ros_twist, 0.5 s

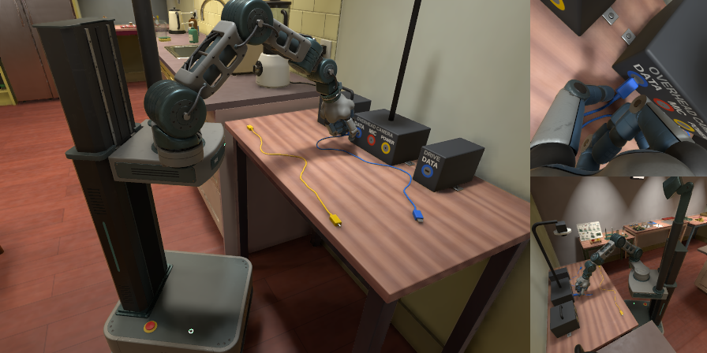R 582 211 53, 43 25 -86, 50 -86 0, 25, tips 0 -22 157, -23 0 94, 0 22 157, 16 0 122. Base. Camera 405 -829 482, -9 86 -51, 99 11 1

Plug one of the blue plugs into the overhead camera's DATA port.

twist: {linear: {x: 0.000, y: 0.000, z: 0.000}, angular: {x: 0.00, y: 0.00, z: 0.00}}
gripper: {position: 0.006}
thumb: {thumb_x: 0.000, thumb_y: 0.021, thumb_z: 0.000}
index: {index_x: 0.000, index_y: 0.000, index_z: 0.000}
middle: {middle_x: 0.000, middle_y: -0.016, middle_z: 0.000}
ring: {ring_x: 0.000, ring_y: 0.000, ring_z: 0.000}
cmd_vel: {linear: {x: 0.000, y: 0.000}, angular: {z: 0.000}}
